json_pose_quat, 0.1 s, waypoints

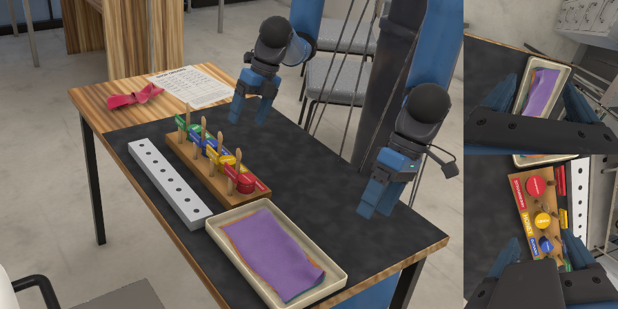R 421 -30 187, 29 -1 -96, 96 -5 29, 75. L 411 384 188, 40 5 -91, 91 12 41, 78. Base. Camera 1084 809 790, -50 -67 -56, -82 57 6
{"right": {"position": [0.421, -0.030, 0.187], "rotation": [0.104, 0.716, 0.683, 0.103], "gripper": 0.075}, "left": {"position": [0.411, 0.384, 0.188], "rotation": [0.137, 0.644, 0.736, 0.157], "gripper": 0.078}, "base": [0.000, 0.000, 0.000]}

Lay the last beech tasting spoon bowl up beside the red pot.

{"right": {"position": [0.379, -0.074, 0.197], "rotation": [0.166, 0.704, 0.672, 0.159], "gripper": 0.091}, "left": {"rotation": [0.136, 0.644, 0.736, 0.156], "gripper": 0.092}, "base": [0.000, 0.000, -0.001]}
